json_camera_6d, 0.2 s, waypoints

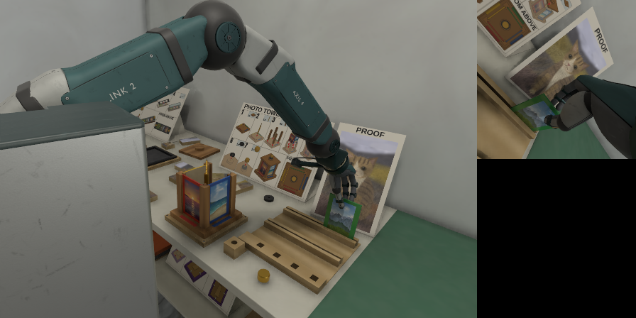R 295 115 825, 19 94 29, 66 -33 67, 23, tips 15 28 125, 21 65 125, 4 65 125. Base. Camera 535, 5 -92 -39
{"arm": {"position": [0.295, 0.115, 0.825], "rotation": [-0.728, -0.064, 0.683, 0.660, -0.334, 0.673], "gripper": 0.023, "thumb": [0.015, 0.028, 0.125], "index": [0.021, 0.065, 0.125], "middle": [0.004, 0.065, 0.125]}, "base": [0.000, 0.000, 0.000]}

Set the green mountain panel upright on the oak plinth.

{"arm": {"position": [0.295, 0.116, 0.825], "rotation": [-0.728, -0.064, 0.683, 0.660, -0.334, 0.672], "gripper": 0.016, "thumb": [0.015, 0.034, 0.125], "index": [0.021, 0.061, 0.125], "middle": [0.004, 0.060, 0.125]}, "base": [0.000, 0.000, 0.000]}
